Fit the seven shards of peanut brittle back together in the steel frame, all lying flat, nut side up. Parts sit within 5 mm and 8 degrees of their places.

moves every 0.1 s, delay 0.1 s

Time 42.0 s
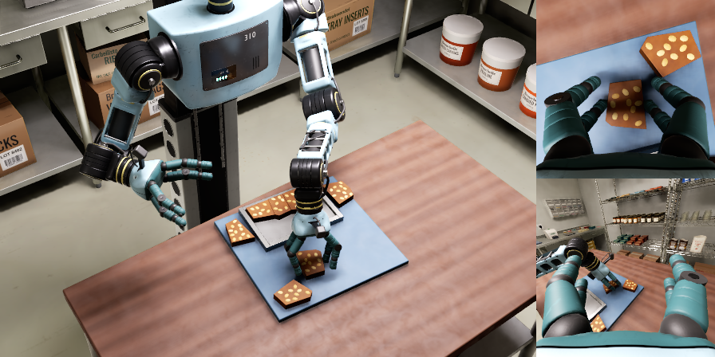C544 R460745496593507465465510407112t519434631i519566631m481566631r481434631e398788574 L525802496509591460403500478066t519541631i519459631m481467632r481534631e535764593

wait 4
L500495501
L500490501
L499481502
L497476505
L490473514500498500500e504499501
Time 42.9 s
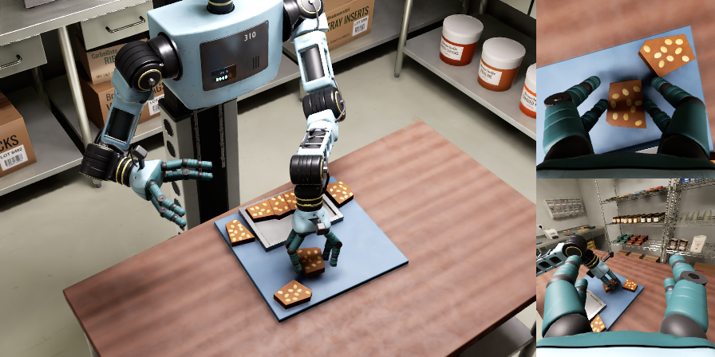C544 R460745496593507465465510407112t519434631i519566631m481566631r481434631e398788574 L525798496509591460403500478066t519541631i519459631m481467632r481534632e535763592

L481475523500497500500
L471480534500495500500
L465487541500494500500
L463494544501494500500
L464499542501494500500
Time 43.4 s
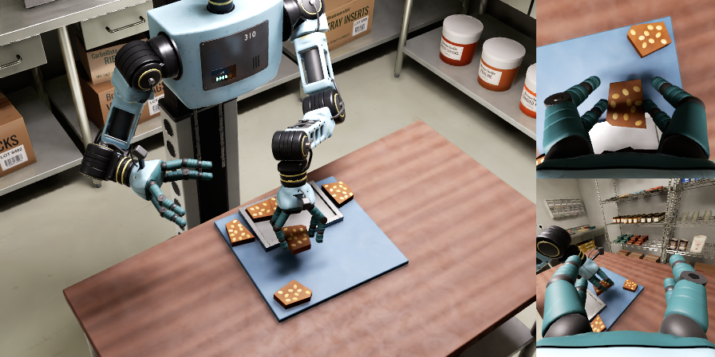C544 R460745496594507465465510407112t519434631i519566631m481566631r481434631e398788574 L514790509512591460404500472066t519541631i519459631m481467632r481534632e534769597

L468504537501495500500
L473507532500495500500e492515512
L480509524
L486510517
L492507510501499501500
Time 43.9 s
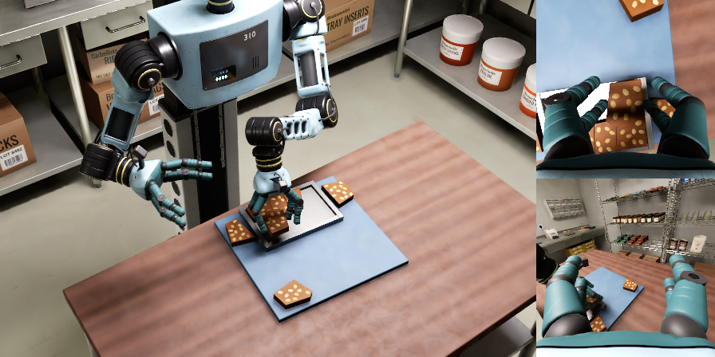C544 R460745496594507465465510407112t519434631i519566631m481566631r481434631e398788574 L504792521514591461406500466066t519541631i519459631m481467632r481534632e531774601

hold
hold
hold
hold
L501502501499499503500
L502504500498499506500
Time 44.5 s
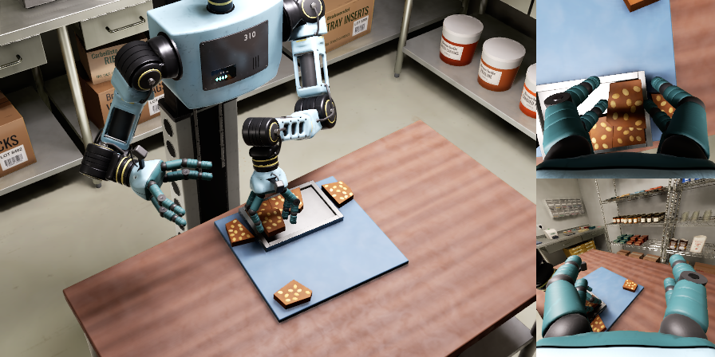C544 R460745496593507465465510407112t519434631i519566631m481566631r481434631e398788574 L503794522514591462406500465066t519541631i519459631m481467632r481534632e531776603

L502507500
L501508501
L500508502
L500507503
L500507503
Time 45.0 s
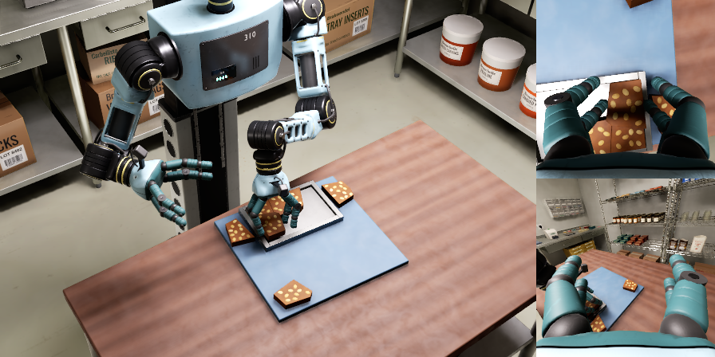C544 R460745496593507465465510407112t519434631i519566631m481566631r481434631e398788574 L503797522510591460407494465066t519541631i519459631m481467632r481534632e531778605

L499508503
L499507502
hold
hold
hold
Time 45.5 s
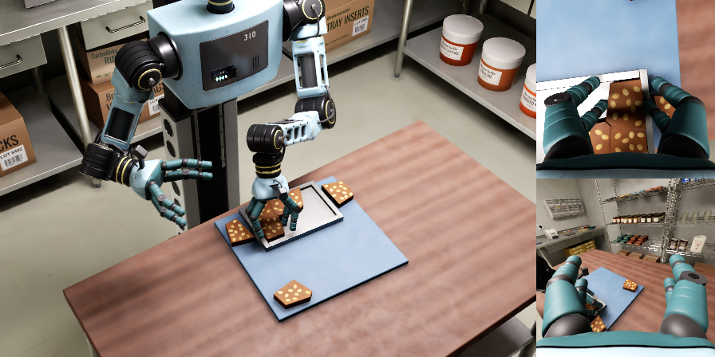C544 R460745496593507465465510407112t519434631i519566631m481566631r481434631e398788574 L503799522509591460407494465066t519541631i519459631m481467632r481534632e531779606

Lm500491500r500509500
hold
Lm500490500r500510500
Lm500496500r500507500
Lm500500499r500501500
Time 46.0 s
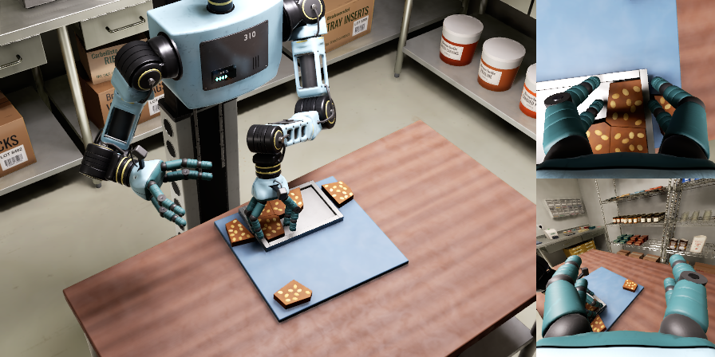C544 R460745496593507465465510407112t519434631i519566631m481566631r481434631e398788574 L503800522509591460407494465066t519541631i519459631m481458632r481543632e531779606

Lr500498499
Lm500502500r500497499
Lm500501500
hold
Lr500499500
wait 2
L502490503
L506481505
L517473513500498500500
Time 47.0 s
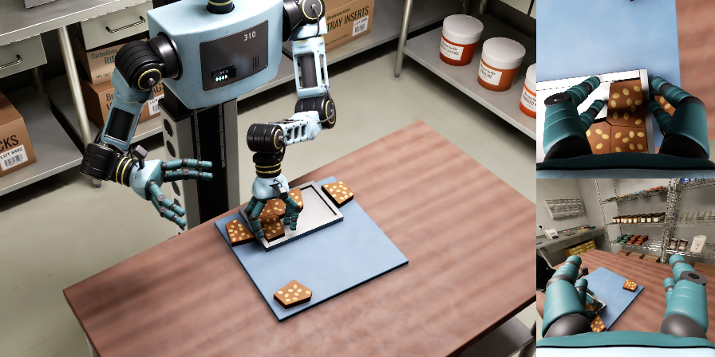C544 R460745496593507465465510407112t519434631i519566631m481566631r481434631e398788574 L503798522510591460407494465066t519541631i519459631m481460631r481540631e531779606

L529471521500495500500e517499504
L541471529501493500500e524502510
L549472534501492500500
L553474537502492499500e536498515
L554476538502492499500e558485516
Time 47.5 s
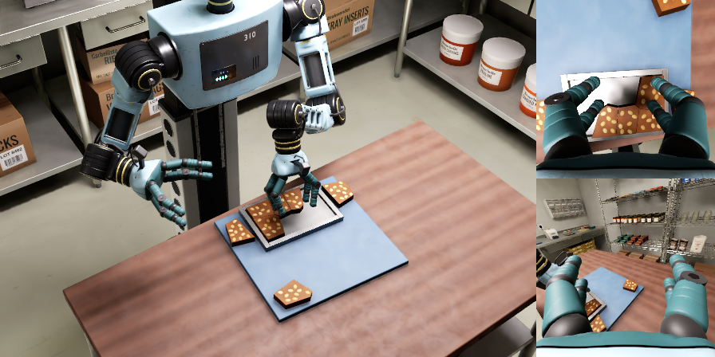C544 R460745496594507465465510407112t519434631i519566631m481566631r481434631e398788574 L517787532512591461409494458066t519541631i519459631m481460631r481540631e538779609

L555478538502491499500e572473519
L555479539502491499500e572468525
L556480540502491499500e562469530
L556480540502491499500e551472535
L556481540502491500500e542476539
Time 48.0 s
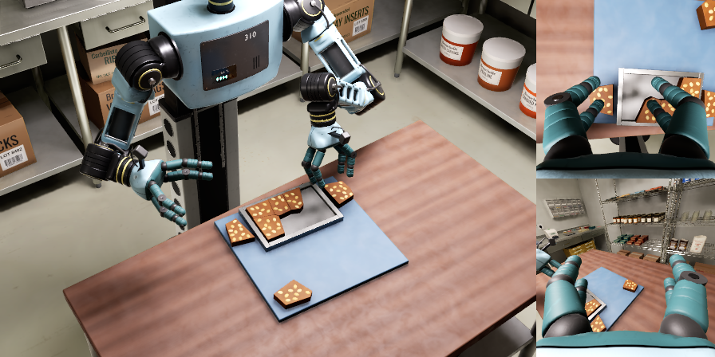C544 R460745496594507465465510407112t519434631i519566631m481566631r481434631e398788574 L542777548518592465416496446066t519541631i519459631m481460631r481540631e567769621

L556482540502491500500e538474543
L556483540502491500500e538467548
L556483539502491499500e538457554
L556483539502491499500e532455556
L555483540502491500500e522461556
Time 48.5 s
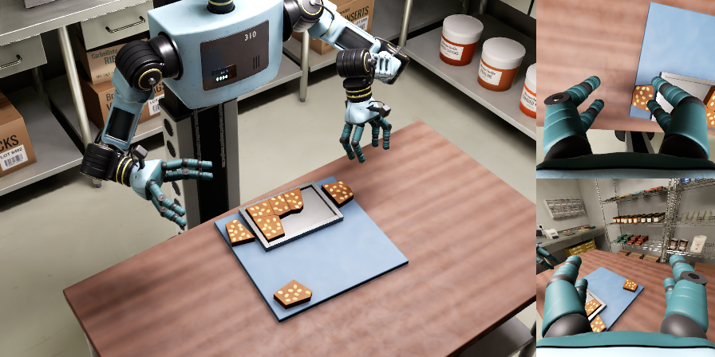C544 R460745496594507465465510407112t519434631i519566631m481566631r481434631e398788574 L565770564523592469423498436066t519541631i519459631m481460631r481540631e583755641

L555484540502491500500e513467555
L555484539502491500500
L552486537502492500500
L548487534502492500500
L539489528501493499500
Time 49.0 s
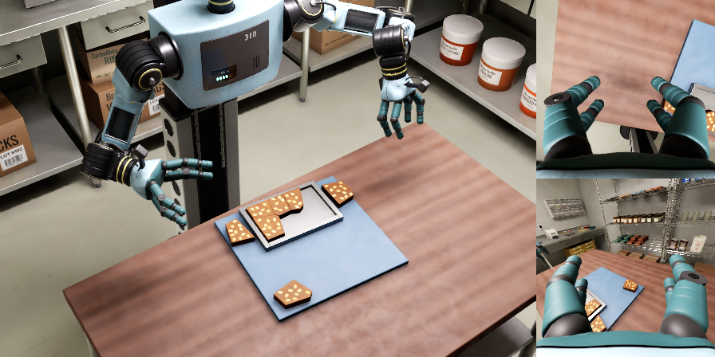C544 R460745496594507465465510407112t519434631i519566631m481566631r481434631e398788574 L586764578525593474430499428066t519541631i519459631m481460631r481540631e587744660

L530491522501495499500
L518494514
hold
hold
hold
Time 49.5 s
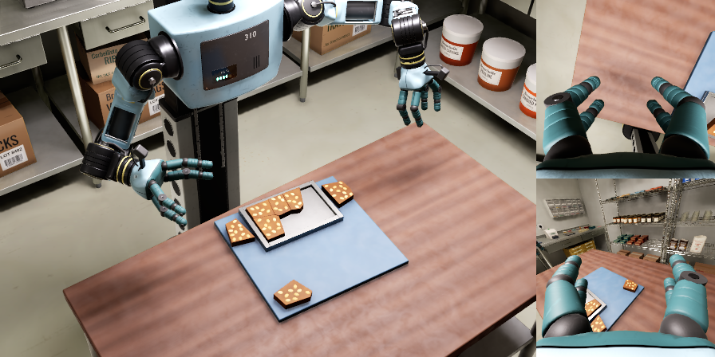C544 R460745496593507465465510407112t519434631i519566631m481566631r481434631e398788574 L596762585527593476434500425066t519541631i519459631m481460631r481540631e586736670

hold
hold
hold
L498500500
hold
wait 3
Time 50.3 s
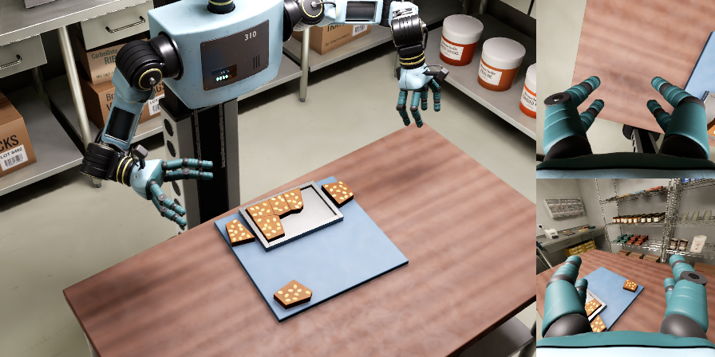C544 R460745496593507465465510407112t519434631i519566631m481566631r481434631e398788574 L596762585527593476434500425066t519541631i519459631m481460631r481540631e586737670

R500499501500500499500
R501494502500499496500
R504485503500499491500e502500500
R507474504501498484500e503501500
R509462506502497476500e504501500
R507450507505496467500e508503500
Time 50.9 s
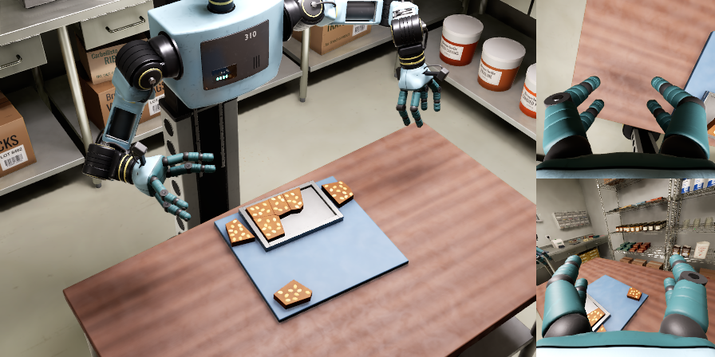C544 R463737497594493467469516406112t519434631i519566631m481566631r481434631e399789574 L596762585527593476434500425066t519541631i519459631m481460631r481540631e586737670

R502440507508495459500e511504500
R493434504512494451500e513505501
R482432498518493445500e515505501
R470437489526492440500e518506501
R463449478535488437500e519506500
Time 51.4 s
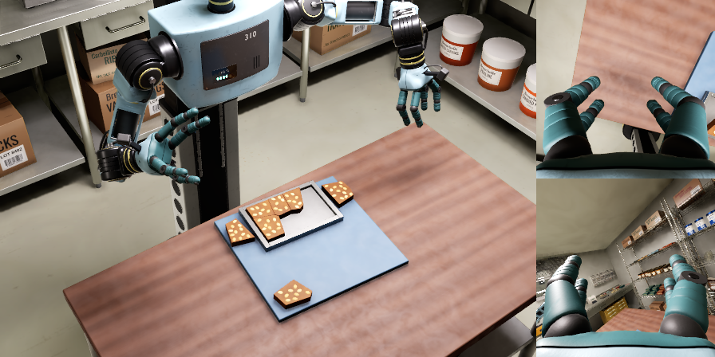C544 R461712498578445469493542410112t519434631i519566631m481566631r481434631e402790573 L596762585527593476434500425066t519541631i519459631m481460631r481540631e586737670

R470461470546477435500e517504492
R491471469555459437500
R518479473559443440500
R542490479562433444500e498488459
R560504486566431449500e493484456
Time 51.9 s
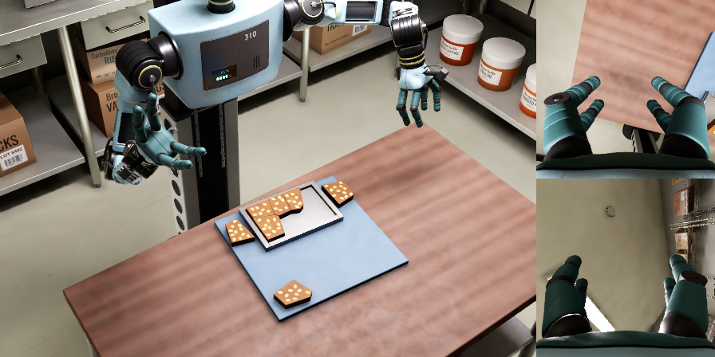C544 R457696485537427443582554484112t519434631i519566631m481566631r481434631e407789564 L596762585527593476434500425066t519541631i519459631m481460631r481540631e586737670

R572522493572434454500e489480456
R577540502578441460500e487476456
R571556508582453467500e489474459
R550563508580472474500e495476463
R527566506576489480500e503480468
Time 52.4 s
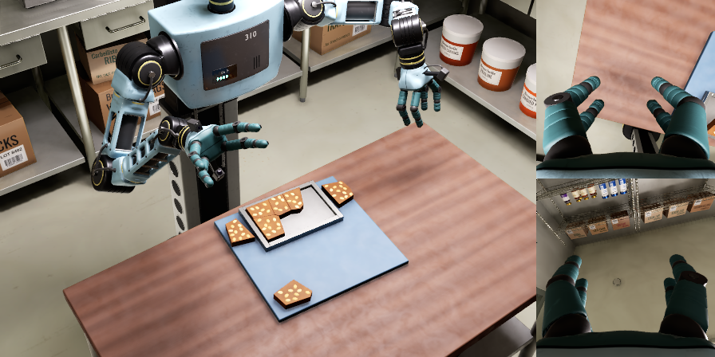C544 R484710484557468425571473565112t519434631i519566631m481566631r481434631e405783551 L596762585527593476434500425066t519541631i519459631m481460631r481540631e586737670

R518577510579497485500e505482471
R521593522583497488500e502483476
R523604536586497492500e497482479
R516603548585501497500e494483483
R504591555580507503500e493483485
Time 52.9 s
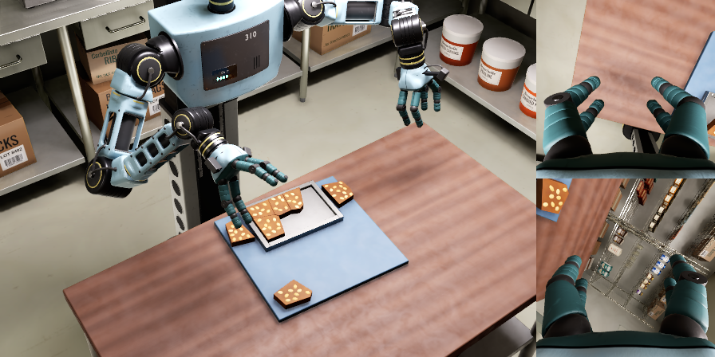C544 R496752494564550442553416487112t519434631i519566631m481566631r481434631e404775539 L596762585527593476434500425066t519541631i519459631m481460631r481540631e586737670

R492576557572511509500e493484487
R483560555564514514500e494486488
R478546550554514517500e495488490
R476533544545514517500e496490492
R477523536536512516500e497492494
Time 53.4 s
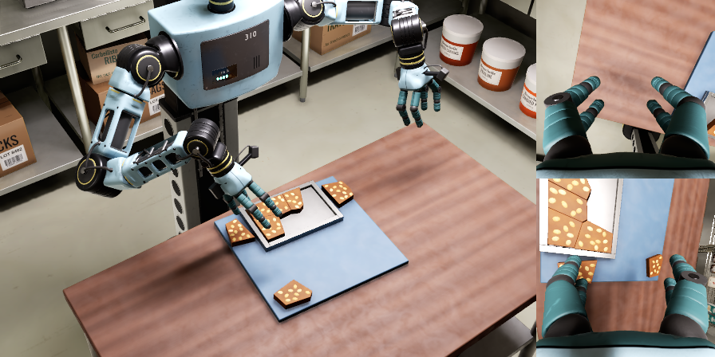C544 R490779517546588496552469421112t519434631i519566631m481566631r481434631e401769535 L596762585527593476434500425066t519541631i519459631m481460631r481540631e586736670

R480515529528509514500e498494495
R485509520520507511500e499495496
R491505512512504507500
R495502506
hold
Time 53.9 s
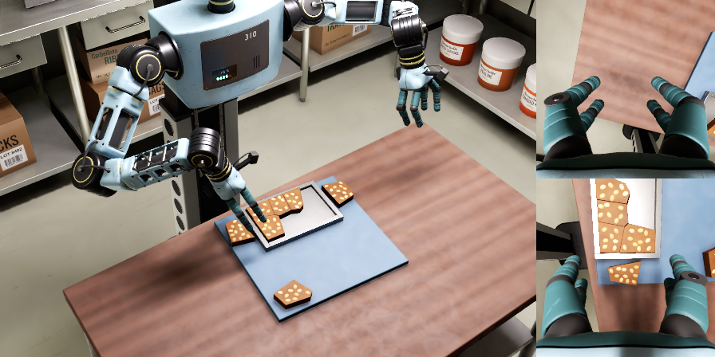C544 R484783525534592517546499411112t519434631i519566631m481566631r481434631e400768534 L596762585527593476434500425066t519541631i519459631m481460631r481540631e586736670

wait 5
R499499501
hold
hold
hold
R499507501t500508500i500492500m500492500r500508500e494496499
R499515501t500512500i500488500m500488500r500512500e489493499
R498524501t500511500i500489500m500489500r500511500e487495502
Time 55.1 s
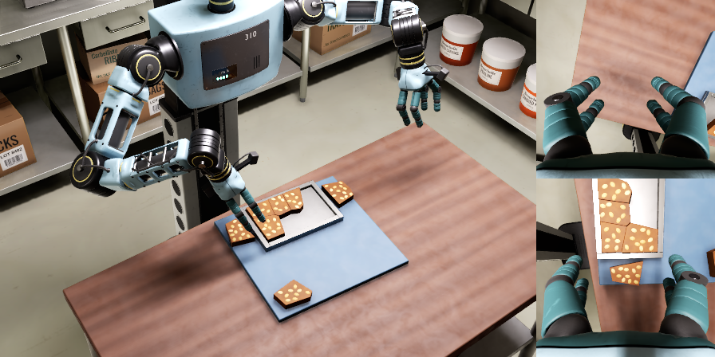C544 R484784526534592518546500411107t519439632i519562632m481562632r481438632e399767534 L596762585527593476434500425066t519541631i519459631m481460631r481540631e586736670

R498528501t500510500i500489500m500489500r500511500
R498527501t500503501i500495501m500495501r500505501
R499522501t500512501i500483501m500483501r500517501
R499514500t500501500i500497500m500497500r500503500
Rt500510500i500485500m500485500r500515500
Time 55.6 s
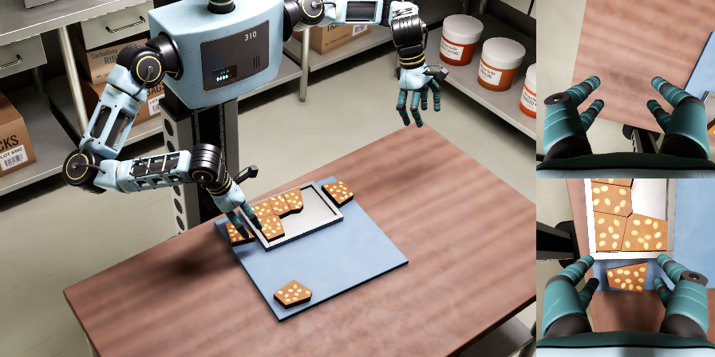C544 R484795526534592518546500411073t519454632i519544633m481544632r481456632e395767536 L596762585527593476434500425066t519541631i519459631m481460631r481540631e586737670

Rt500497499i500503499m500503499r500497499
Ri500505499m500505499r500495499
hold
hold
R499507501
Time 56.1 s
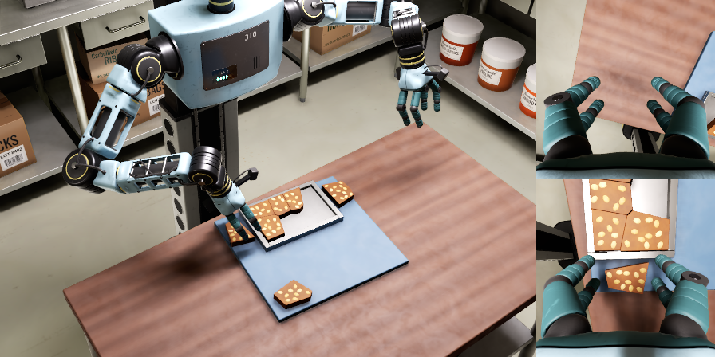C544 R484795526534592518546500411080t519452631i519547632m481547631r481453631e395767536 L596762585527593476434500425066t519541631i519459631m481460631r481540631e586737670

R499515500
R499518500
R499516500
R499510501
hold
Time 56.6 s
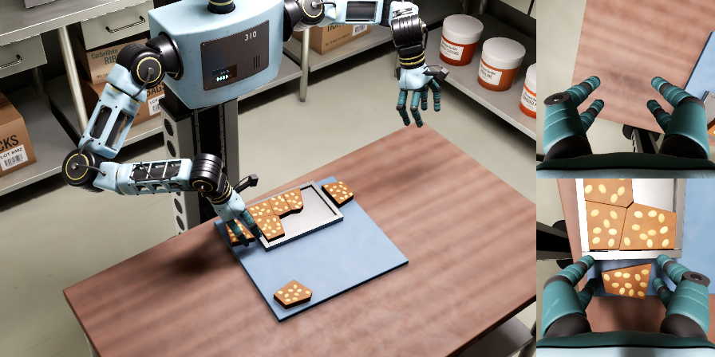C544 R484801525534592518546500411080t519452631i519548631m481548631r481452631e394768538 L596762585527593476434500425066t519541631i519459631m481460631r481540631e586737670

hold
hold
Rm500493500r500507500
Rm500490501r500510501
hold
Rm500493500r500507500
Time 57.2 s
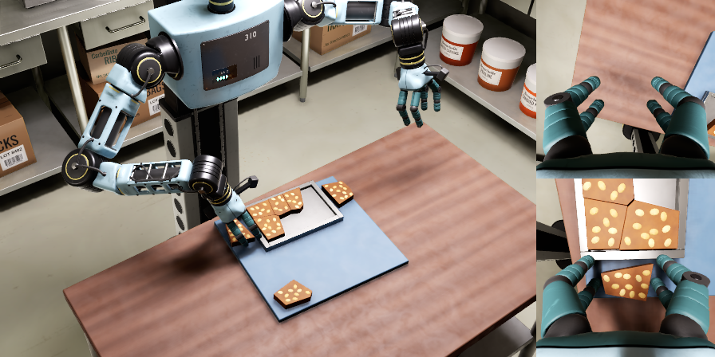C544 R484802526534592518546500411080t519451631i519548631m481543632r481457632e394768538 L596762585527593476434500425066t519541631i519459631m481460631r481540631e586737670

Rm500493500r500507500
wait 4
R499494500
R499488501
R502479502
R506472505500501500500
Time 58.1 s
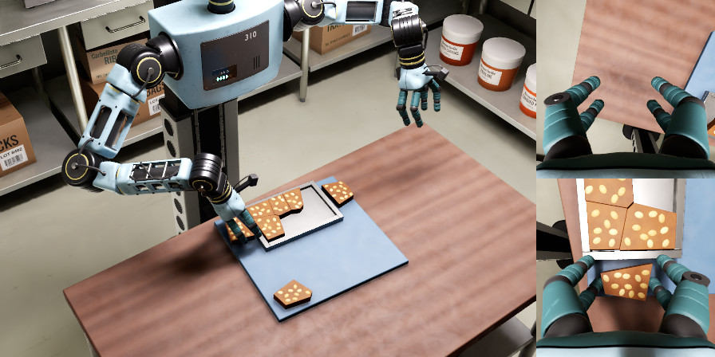C544 R484799526534592518546500411080t519451631i519548631m481541632r481459632e394768537 L596762585527593476434500425066t519541631i519459631m481460631r481540631e586737670

R519470513500502500500
R532473522500503500500
R546482530500504500500
R554489535500505500500
R558495539500506500500
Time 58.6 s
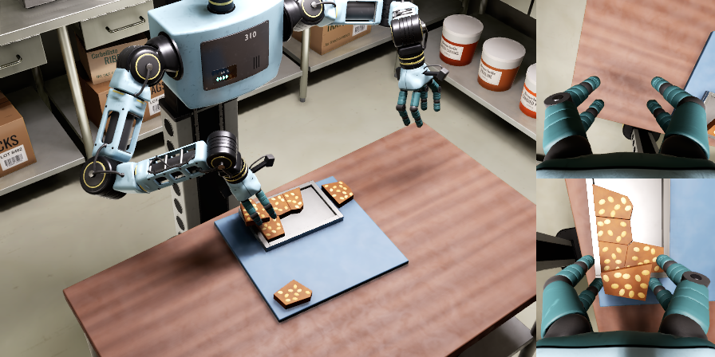C544 R498789534534593516542500409080t519451631i519548631m481541632r481459632e410771533 L596762585527593476434500425066t519541631i519459631m481460631r481540631e586737670

R559497540500506499500
R558499540500506499500
R555501537500506499500
R548504533500505499500
R540508527500504499500
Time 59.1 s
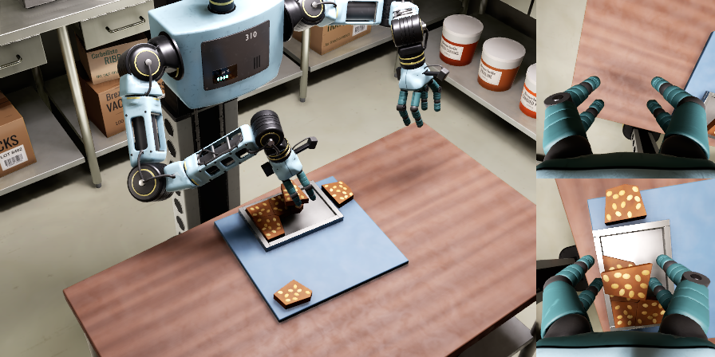C544 R522789549535593513534501406080t519451631i519548631m481541632r481459632e435774535 L596762585527593476434500425066t519541631i519459631m481460631r481540631e586737670

R528512520500503499500
R518513513
R509510507
hold
hold
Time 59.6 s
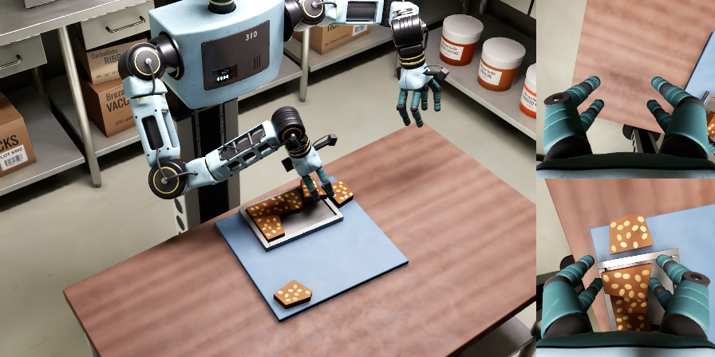C544 R530794555536593512532500405080t519451631i519548631m481541632r481459632e442775539 L596762585527593476434500425066t519541631i519459631m481460631r481540631e586737670

hold
hold
R499501499502501500500
R500503499503501500500
R500506499503501500500
R499508499
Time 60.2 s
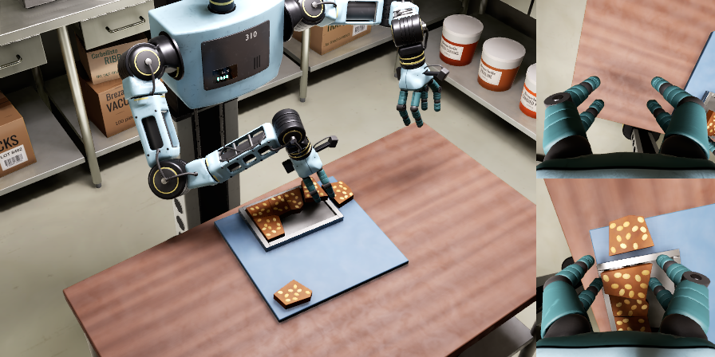C544 R531795555536592514531503405080t519451631i519548631m481541632r481459632e441776539 L596762585527593476434500425066t519541631i519459631m481460631r481540631e586737670

R498507499
R497506499
R497507500
R498509502
R498507502
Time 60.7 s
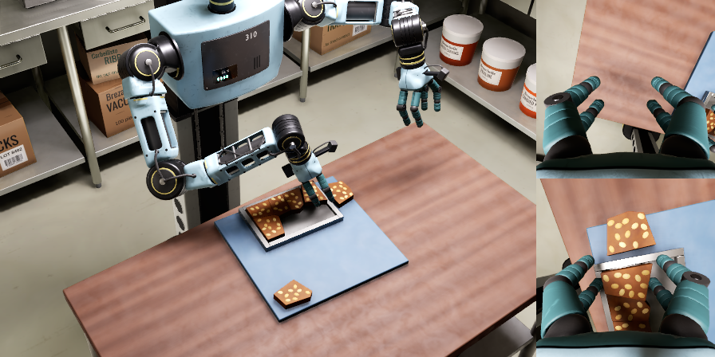C544 R530798554536592515531503405080t519451631i519548631m481541632r481459632e440776540 L596762585527593476434500425066t519541631i519459631m481460631r481540631e586737670

hold
R499501500500500500500
hold
hold
Rr500505500
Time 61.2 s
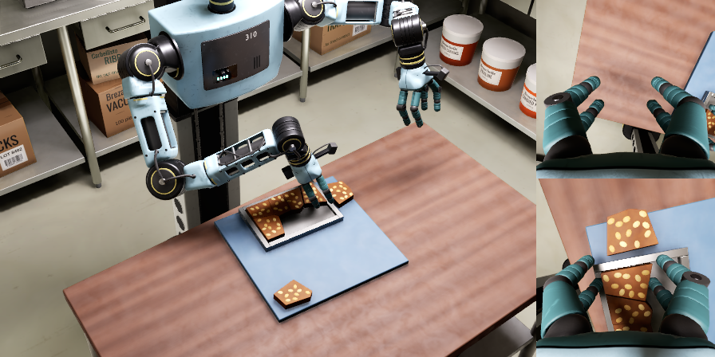C544 R530799555535592515531504405080t519451631i519548631m481541632r481459632e440777540 L596762585527593476434500425066t519541631i519459631m481460631r481540631e586737670

Rm500508500r500492500
Rm500510499r500490499
R498500501m500510499
Rm500504499r500492499
Rm500499500r500499500
Rr500502500
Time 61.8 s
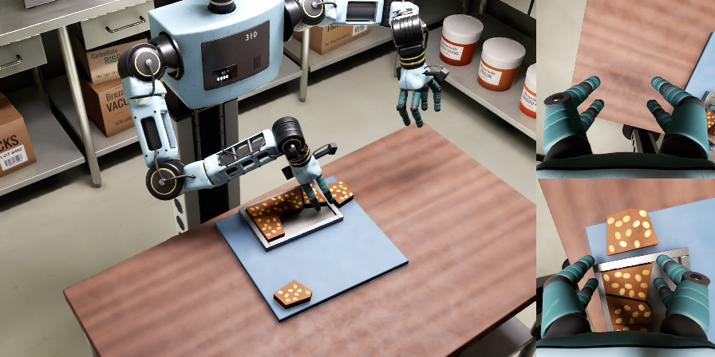C544 R530799555536592515531504405080t519451631i519548631m481550631r481449631e440777540 L596762585527593476434500425066t519541631i519459631m481460631r481540631e586737670

Rr500504500
hold
Rm500499500
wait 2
R499490499m500501500r500499500
R498481495
R496473483500498500500
